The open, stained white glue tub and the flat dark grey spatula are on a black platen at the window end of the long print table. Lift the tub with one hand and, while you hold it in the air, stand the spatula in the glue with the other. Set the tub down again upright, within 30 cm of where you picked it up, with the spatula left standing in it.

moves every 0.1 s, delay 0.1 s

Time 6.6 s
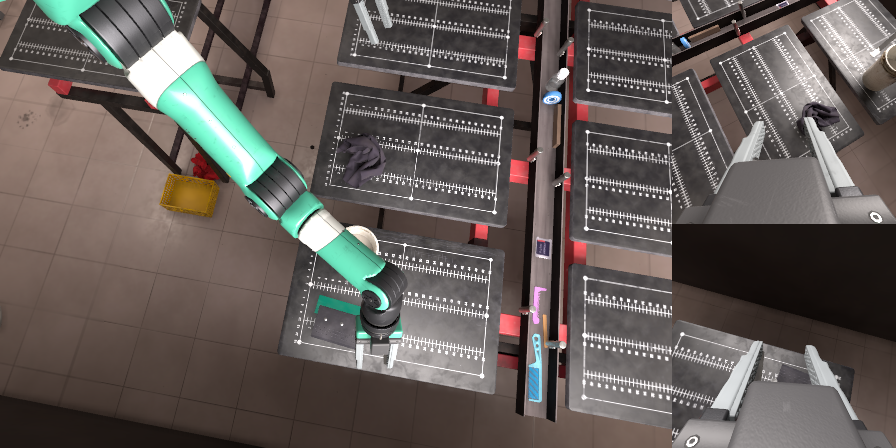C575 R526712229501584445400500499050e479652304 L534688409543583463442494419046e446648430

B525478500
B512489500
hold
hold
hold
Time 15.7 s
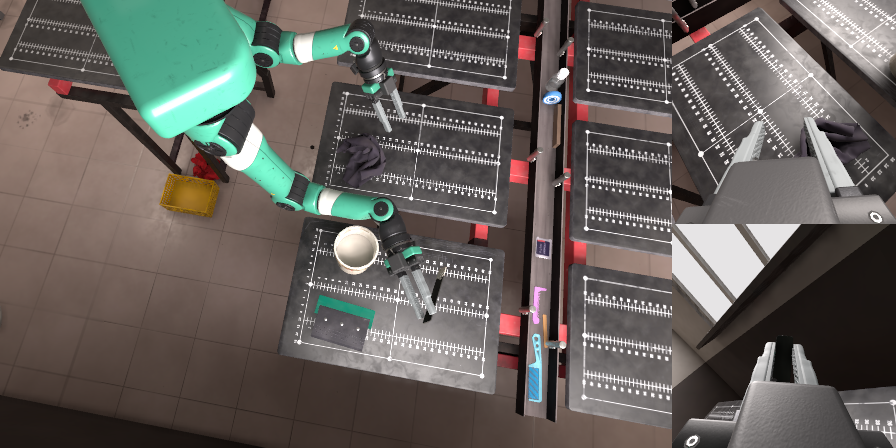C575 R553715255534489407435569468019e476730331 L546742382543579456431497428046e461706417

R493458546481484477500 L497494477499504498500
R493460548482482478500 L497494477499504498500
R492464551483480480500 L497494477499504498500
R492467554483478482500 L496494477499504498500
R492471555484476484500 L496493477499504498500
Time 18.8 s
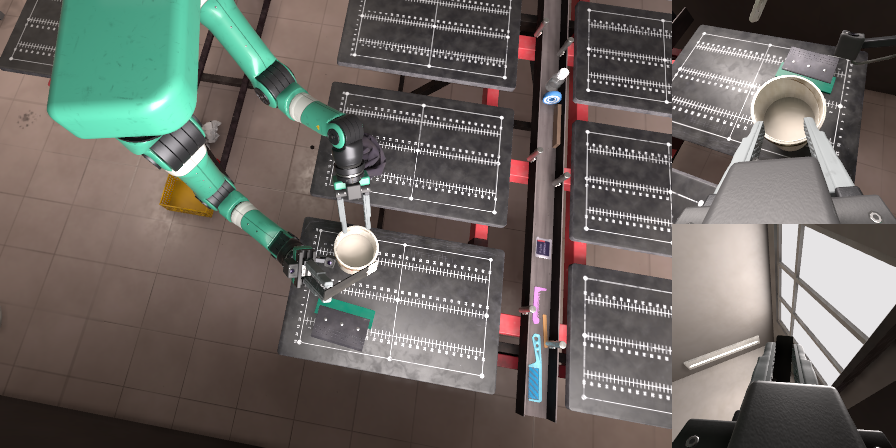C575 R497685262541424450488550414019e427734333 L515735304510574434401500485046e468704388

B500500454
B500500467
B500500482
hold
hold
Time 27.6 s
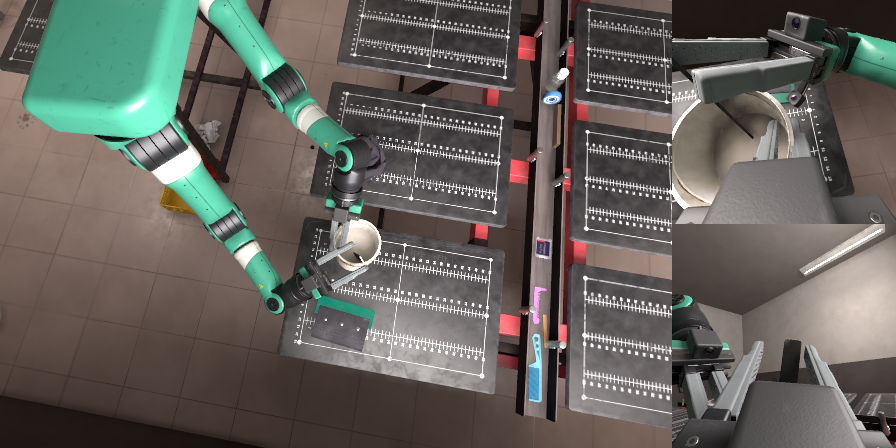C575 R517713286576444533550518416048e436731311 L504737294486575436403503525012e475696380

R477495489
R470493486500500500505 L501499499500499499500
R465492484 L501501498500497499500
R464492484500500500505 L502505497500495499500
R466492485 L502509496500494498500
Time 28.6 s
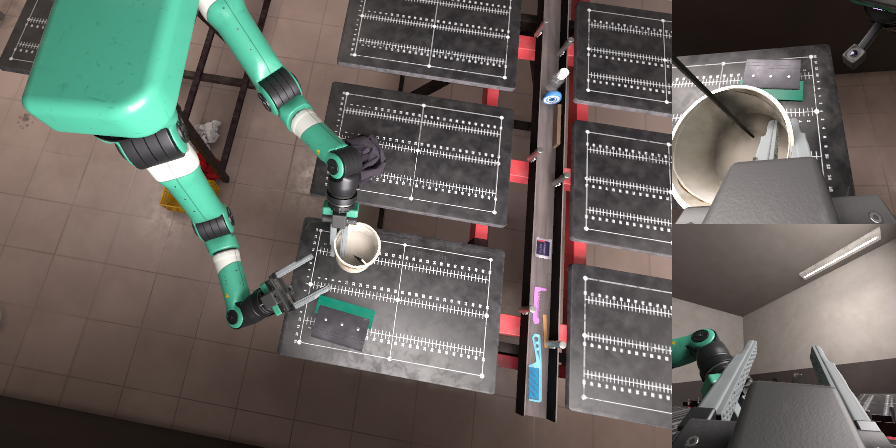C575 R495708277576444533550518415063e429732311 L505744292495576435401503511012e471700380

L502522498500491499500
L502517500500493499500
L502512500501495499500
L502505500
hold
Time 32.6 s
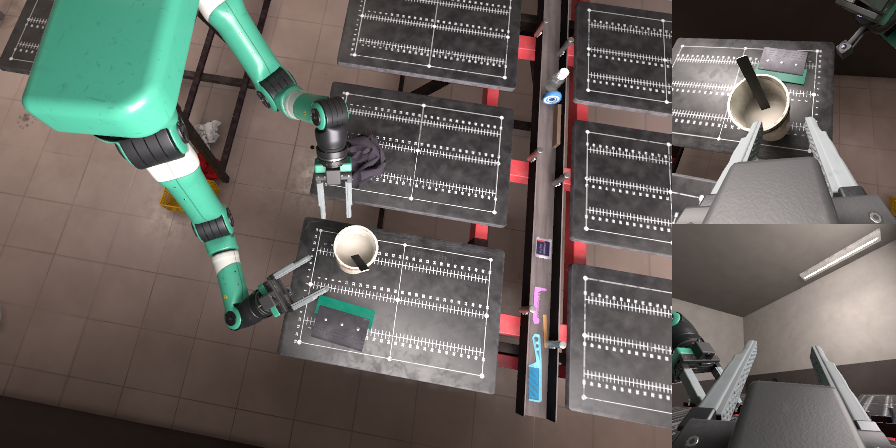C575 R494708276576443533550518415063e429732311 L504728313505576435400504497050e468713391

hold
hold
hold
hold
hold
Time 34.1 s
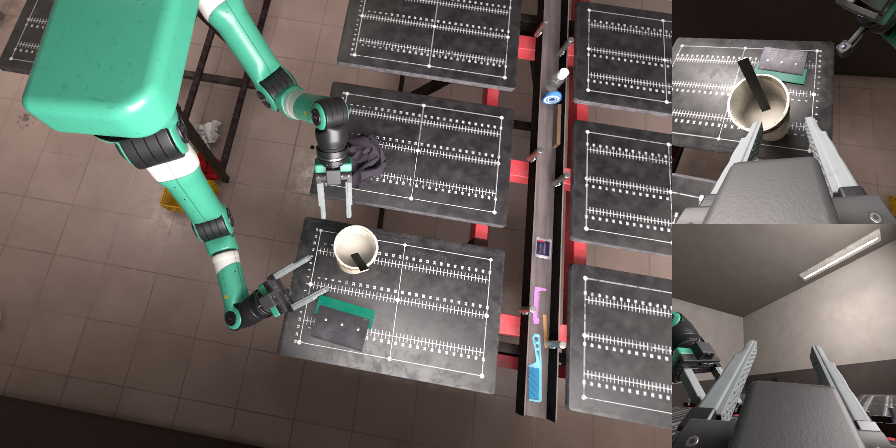C575 R494708276576443533550518415063e429732311 L504728313505576435400504497050e468713391

hold
hold
hold
hold
hold
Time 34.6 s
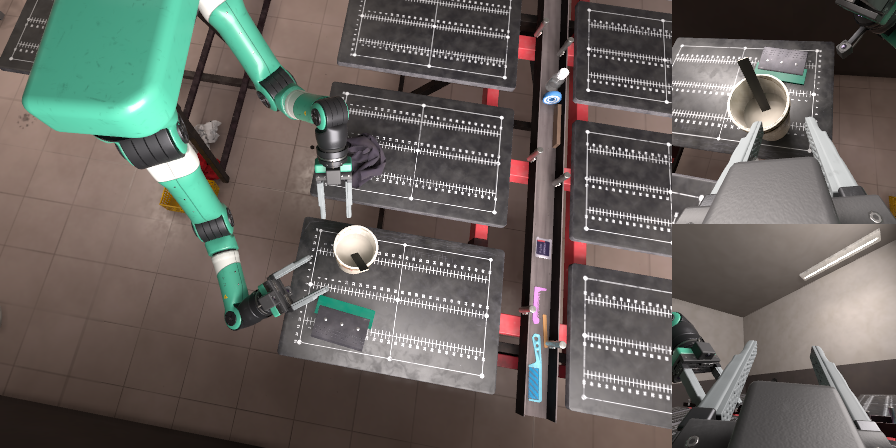C575 R494708276576443533550518415063e429732311 L504728313505576435400504497050e468713391

done
